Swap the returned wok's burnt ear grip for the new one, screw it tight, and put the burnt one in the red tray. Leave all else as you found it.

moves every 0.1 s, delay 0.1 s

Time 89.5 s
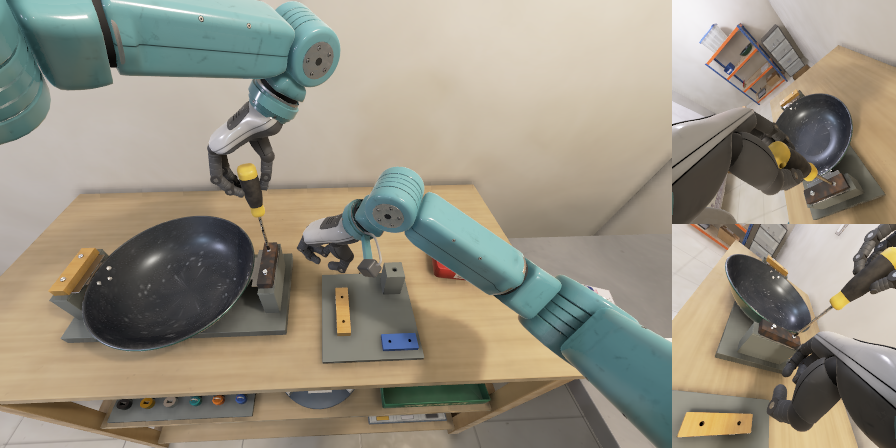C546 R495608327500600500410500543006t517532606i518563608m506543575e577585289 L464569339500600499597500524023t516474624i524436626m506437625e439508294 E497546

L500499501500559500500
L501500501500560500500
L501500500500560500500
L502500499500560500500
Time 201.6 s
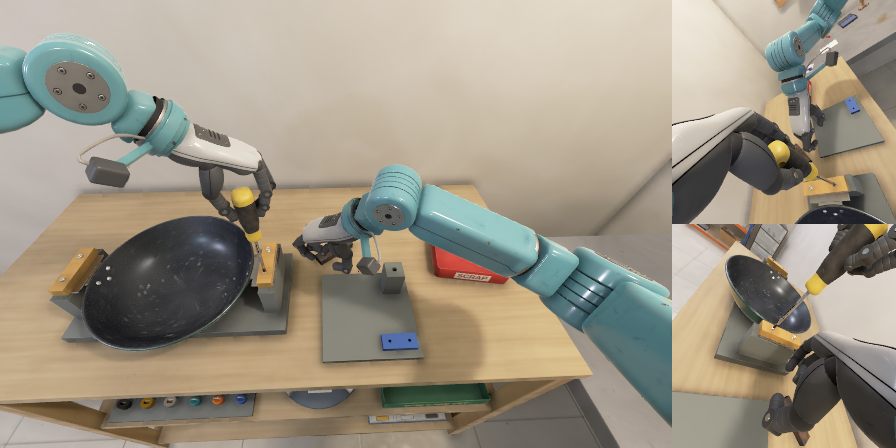C546 R494608327500600500410500543023t516521606i517573608m506544574e582576295 L466570326500600501408500461023t516474624i524436626m506437625e386523275 E497546

L500499499499533499500t502479494
L500495500499506500500t502480494i498512496
L499495500500477500500t502481495m499507497
L499497501501456500500
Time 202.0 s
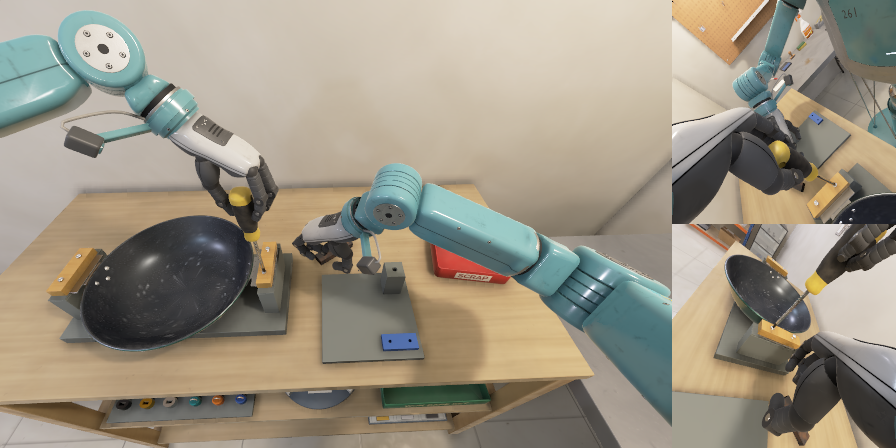C546 R494607327500600500410500543023t516521606i517573608m506544574e582576294 L466569325500600500400500505023t516474624i524436626m507437626e391531281 E497546

L499499501500449500500
L500499500500450500500e492479486
L501500500500452499500t502479494
L500499500500452499500
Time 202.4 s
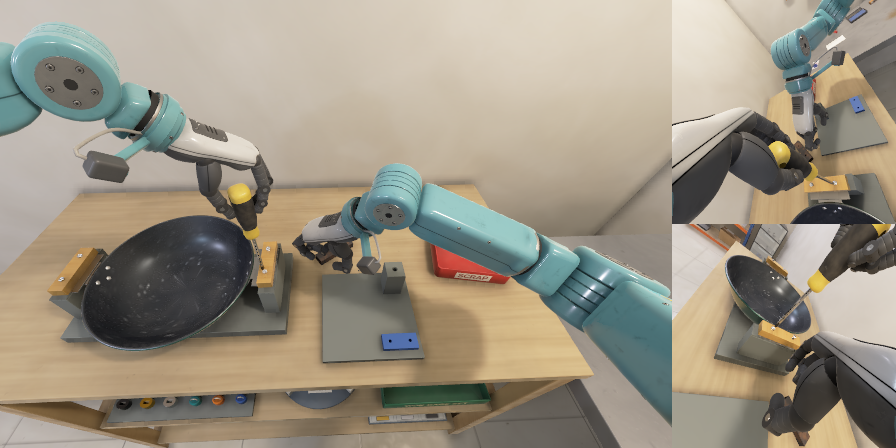C546 R494607327500600500410500543023t516521606i517573608m506544574e582576295 L465568325499600500418499442023t516475625i524436626m506437625e385525274 E497546

L499500501500451499500e516476507
L500500502500447500500
L500499501500443500500
L500499501500440500500e544479526
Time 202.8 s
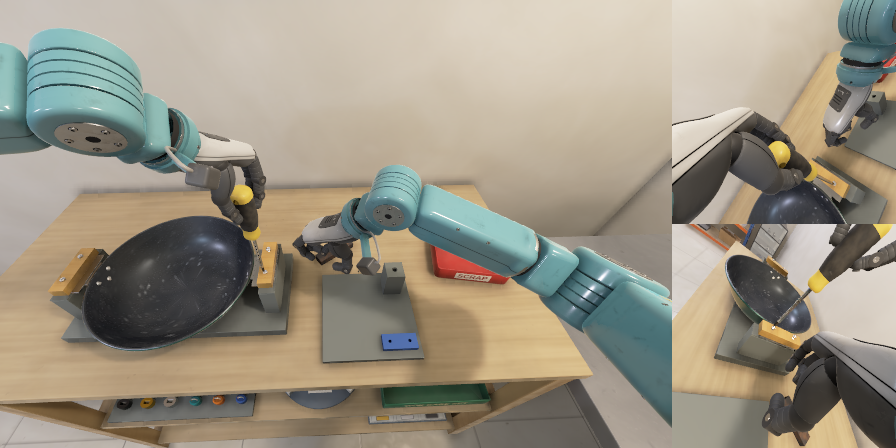C546 R494608327500600500410500543023t516521606i517573608m506544574e582576294 L465569326499600500467500406023t516474624i524436626m506437625e391516276 E497546

L499499501501439500500
L499500500500439500500e554485523
L500501499499439500500e557475513
L500500499499439501500e559468504
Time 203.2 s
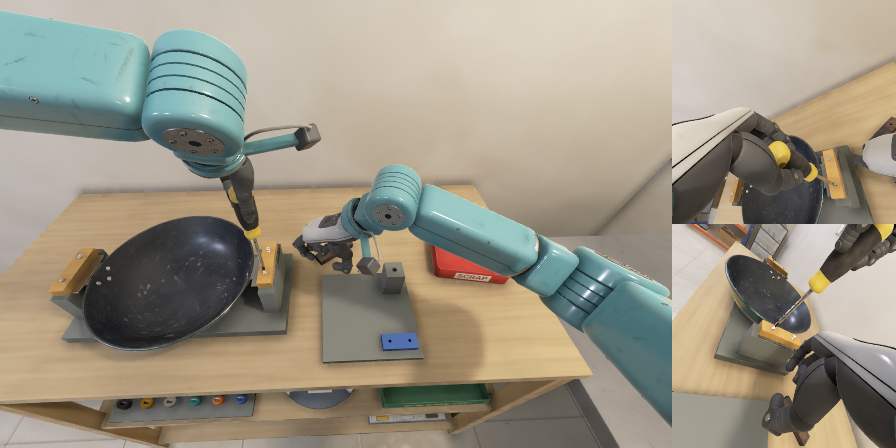C546 R494608327500600500410500543023t516521606i517573608m506544574e582576295 L465569326500600500559500419023t516474624i524436626m506437625e410508287 E497546

L500498499500439501500e551483505
L500499499500440500500e539498507
L499501499500442500500e535500505
L499500500500460501500
